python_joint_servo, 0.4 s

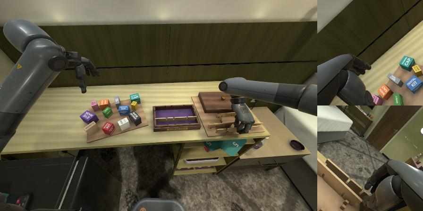R joints 75 70 -93 87 110 -108 -163, 464 -405 46, -14 -2 -99, -97 -21 14, 13, tips 17 32 124, 25 61 125, 6 61 124, -13 40 66. L joints 27 63 -2 125 57 -96 39, 545 305 267, 0 0 -100, -100 0 0, 96, tips 17 13 122, 29 -106 123, 6 -107 125, -18 -107 121. Torso joints 666. Base. Camera 130 1 561, 69 1 -73, 2 -100 0
right.servo_j([1.309, 1.227, -1.624, 1.522, 1.927, -1.891, -2.843])
right.gripper.move(0.013)
right.move_thumb(0.017, 0.032, 0.124)
right.move_index(0.025, 0.061, 0.125)
right.move_middle(0.006, 0.061, 0.124)
right.move_ring(-0.013, 0.040, 0.066)
left.servo_j([0.475, 1.093, -0.038, 2.185, 1.003, -1.682, 0.679])
left.gripper.move(0.096)
left.move_thumb(0.017, 0.013, 0.122)
left.move_index(0.029, -0.106, 0.123)
left.move_middle(0.006, -0.107, 0.125)
left.move_ring(-0.018, -0.107, 0.121)
torso.move(0.666)
base.move(0.000, 0.000, 0.000)

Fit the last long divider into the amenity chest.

right.servo_j([1.309, 1.227, -1.624, 1.524, 1.927, -1.891, -2.842])
right.gripper.move(0.000)
right.move_thumb(0.017, 0.038, 0.123)
right.move_index(0.023, 0.051, 0.124)
right.move_middle(0.006, 0.053, 0.125)
